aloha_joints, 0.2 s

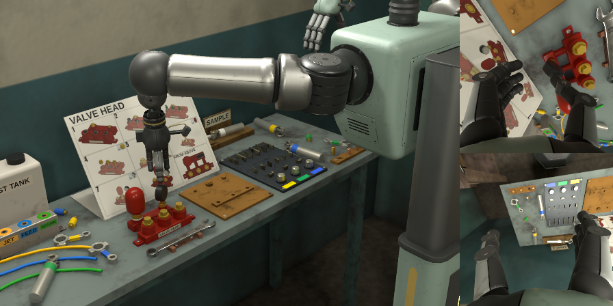R joints 151 36 -132 110 -75 43 62, 475 -241 396, 0 0 -100, 0 100 0, 126, tips 0 -75 145, 23 74 147, 0 74 147, -23 74 147. L joints 98 51 -111 90 -72 5 99, 572 337 117, 5 -4 -100, -86 51 -6, 46, tips 0 33 145, 23 -31 147, 0 -30 147, -23 -31 147. Torso joints 786. Base. Camera -693 1105 873, 70 -57 -43, -64 -77 -3
[1.714, 0.882, -1.935, 1.572, -1.252, 0.082, 1.731, 0.36, 0.000, 0.033, 0.145, 0.023, -0.031, 0.147, 0.000, -0.030, 0.147, -0.023, -0.031, 0.147, 2.637, 0.625, -2.306, 1.924, -1.302, 0.753, 1.083, 1.00, 0.000, -0.075, 0.145, 0.023, 0.074, 0.147, 0.000, 0.074, 0.147, -0.023, 0.074, 0.147, 0.786, 0.000, 0.000, 0.000]

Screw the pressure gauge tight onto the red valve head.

[1.741, 0.956, -1.947, 1.669, -1.264, 0.052, 1.974, 0.28, 0.000, 0.029, 0.146, 0.023, -0.026, 0.147, 0.000, -0.024, 0.147, -0.023, -0.026, 0.147, 2.642, 0.619, -2.308, 1.913, -1.308, 0.762, 1.073, 1.00, 0.000, -0.075, 0.145, 0.023, 0.074, 0.147, 0.000, 0.074, 0.147, -0.023, 0.074, 0.147, 0.782, 0.000, 0.000, 0.000]
